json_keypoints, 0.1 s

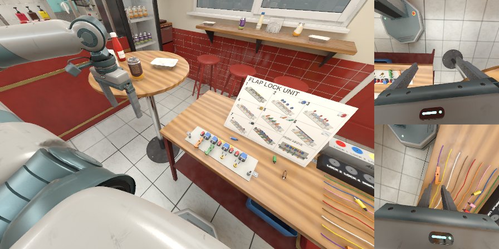R 347 -494 67, 0 1 -100, 100 3 0, 30. L 348 448 230, 0 0 -100, 0 100 0, 128. Base. Camera 121 37 573, 59 32 -74, 48 -88 0
{"right": {"points": [346.5, -494.8, 186.9, 322.0, -494.4, 66.9, 371.7, -493.2, 67.0]}, "left": {"points": [348.0, 448.6, 350.4, 347.8, 522.4, 230.3, 347.9, 374.4, 230.5]}, "base": [0.0, 0.0, 0.000]}

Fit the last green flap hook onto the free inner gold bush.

{"right": {"points": [328.5, -578.4, 185.6, 304.2, -574.7, 65.5, 353.3, -582.3, 65.7]}, "left": {"points": [348.0, 448.7, 350.8, 347.9, 522.4, 230.6, 348.0, 374.4, 230.9]}, "base": [0.1, -0.1, 0.000]}
